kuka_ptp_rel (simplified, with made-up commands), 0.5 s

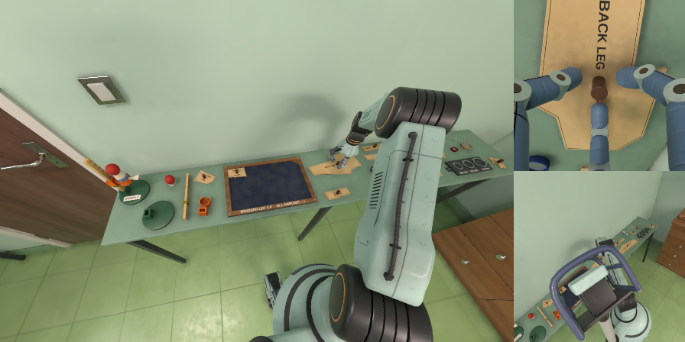R joints 31 51 79 6 45 -15, 501 -307 24, 1 1 -100, 94 -34 0, 36, tips 0 -26 146, 22 13 146, -22 13 146. Torso joints 292. Base. Camera 43 197 713, 57 -10 -82, -17 -98 0

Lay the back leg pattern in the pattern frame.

PTP_REL {A1 0.00, A2 0.21, A3 -0.14, A4 0.01, A5 -0.06, A6 -0.01}
GRIP(24.8)
SET_thumb({thumb_x 0.0, thumb_y 5.5, thumb_z 0.6})
SET_index({index_x -4.9, index_y -2.7, index_z 0.7})
SET_middle({middle_x 3.3, middle_y -2.2, middle_z 1.2})
